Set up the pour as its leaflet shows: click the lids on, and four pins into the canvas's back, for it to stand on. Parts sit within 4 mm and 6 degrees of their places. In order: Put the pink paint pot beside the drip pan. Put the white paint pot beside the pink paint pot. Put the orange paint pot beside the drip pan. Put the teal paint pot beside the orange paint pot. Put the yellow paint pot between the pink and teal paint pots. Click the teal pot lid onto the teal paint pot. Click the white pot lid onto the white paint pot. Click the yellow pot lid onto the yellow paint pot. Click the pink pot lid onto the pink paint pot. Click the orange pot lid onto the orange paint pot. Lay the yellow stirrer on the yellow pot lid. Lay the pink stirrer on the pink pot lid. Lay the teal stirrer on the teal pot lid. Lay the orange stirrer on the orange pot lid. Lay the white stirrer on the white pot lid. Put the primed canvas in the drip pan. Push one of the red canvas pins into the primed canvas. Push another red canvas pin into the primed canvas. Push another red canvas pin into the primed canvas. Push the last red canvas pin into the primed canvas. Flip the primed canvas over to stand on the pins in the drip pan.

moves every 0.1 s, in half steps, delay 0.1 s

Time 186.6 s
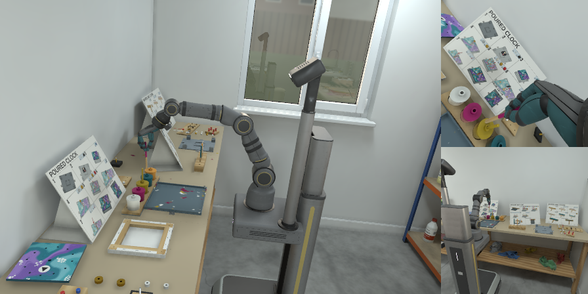C520 R429639608501600501401501488000t513532604i518540605m503544606e529607624

R483576475
R495556491
R499530501
hold
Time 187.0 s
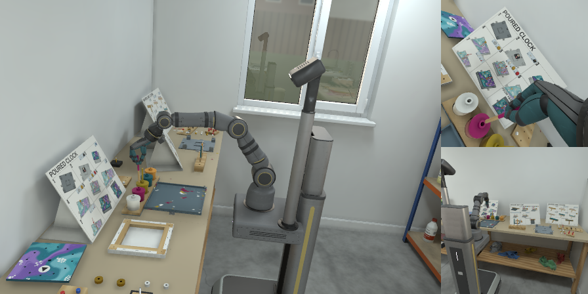C520 R425651603500600501401500484000t513532604i518540605m503544606e527608624

hold
hold
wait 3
R503498503
hold
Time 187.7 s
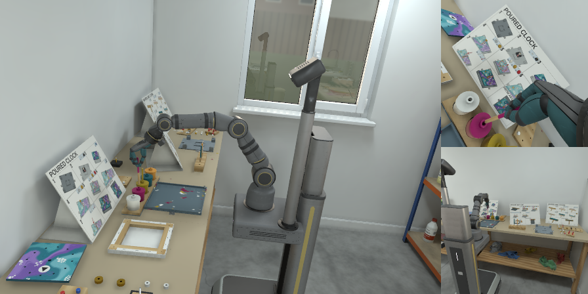C520 R425652603500600500401500484000t513532604i518540605m503544606e528608624

hold
hold
R503508500505498506500
R507516499509498513500
R509520498509500513500
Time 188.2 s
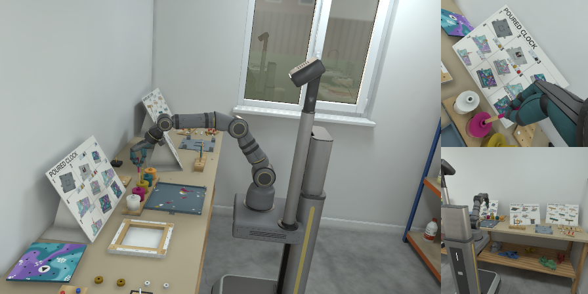C520 R426653603498600502401499484000t513532604i518540605m503544606e530607624

R507518499506500510500
R503512500
hold
R500502503
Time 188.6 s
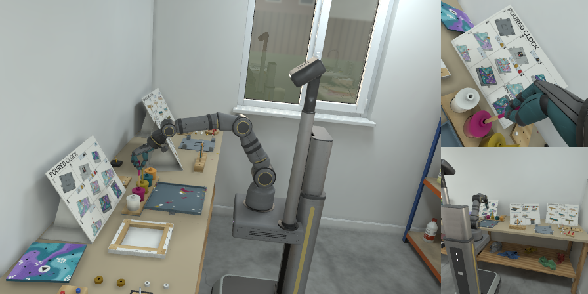C520 R427656603492600506402493483000t513532604i518540605m503544606e532605623

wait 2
R500500500
hold
R499504499
R497510500
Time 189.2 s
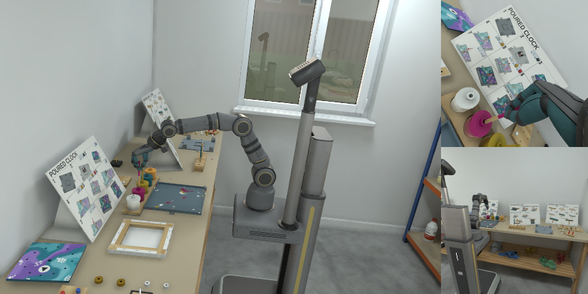C520 R427656603492600506402493483000t513532604i518540605m503544606e532605623

R497520500
R500526500
R501536501
R501546501
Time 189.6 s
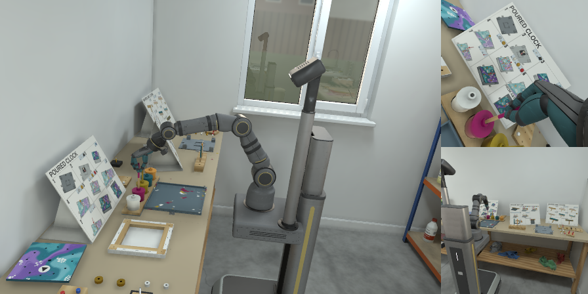C520 R426660602493600506402494483000t513532604i518540605m503544606e531606623

R500554503
R500558503
R500550503
R500540500
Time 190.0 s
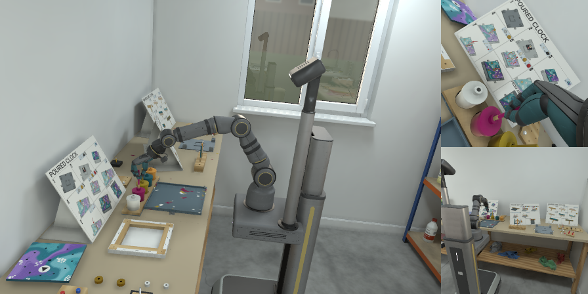C520 R426669603492600506402494483000t513532604i518540605m503544606e530607623

R500524500
hold
hold
hold
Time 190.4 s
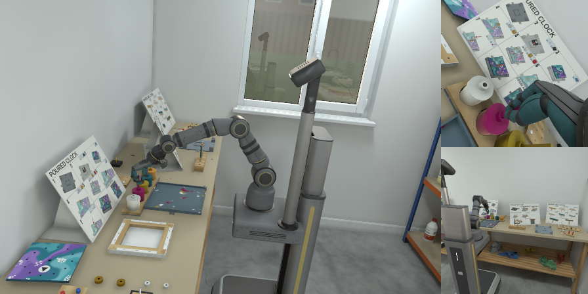C520 R426673603492600506402493483000t513531604i518540605m503544606e529607622

Rt500502499i501500500m500498499
Rt500501500i500501500m500500501
Rt500499500m500501500
Rt500498500i500502501m500502500
Rt500498500i500504501m500502499
Rt500498500i500507502m500503500
Rt500492500i500516500m500510499
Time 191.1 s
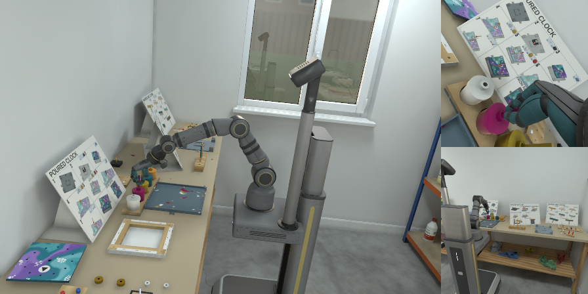C520 R426674603492600506402494483002t513529604i518540605m503546606e529607622

Rt500487500i500519500m500513499
Rt500487500i500517500m500513499
Rt500493500i500511500
Rt500498500
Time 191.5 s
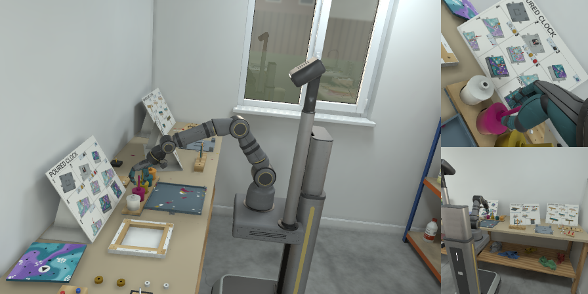C520 R426674603492600506402494483029t513517605i517559606m503560605e529607622

hold
hold
hold
hold
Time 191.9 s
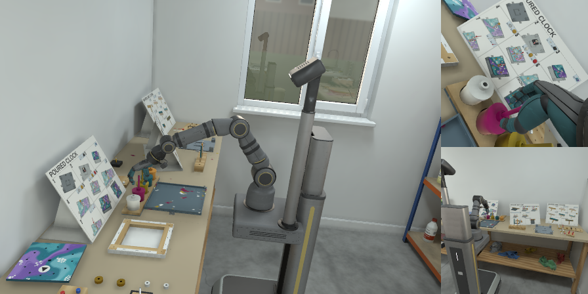C520 R426674603492600506402493483033t513516605i518562606m503562605e529607622

hold
R500492503
R501480501
R500452503
